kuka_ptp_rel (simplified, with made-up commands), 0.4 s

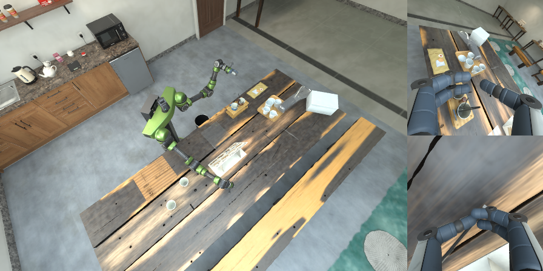R joints 19 52 54 25 -75 141, 771 -410 34, 0 0 -100, -94 -35 0, 0, tips 0 -7 129, 12 3 129, -12 10 132. L joints 58 72 87 78 -95 107, 583 654 531, 84 20 -51, 42 -83 37, 14, tips 0 16 129, 12 -15 131, -12 -15 131. Torso joints 437. Base. Camera 731 -763 1850, -19 42 -89, 95 30 -6

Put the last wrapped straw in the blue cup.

R: PTP_REL {A1 -0.04, A2 0.90, A3 0.79, A4 -0.19, A5 -1.52, A6 0.78}
L: GRIP(14.7)
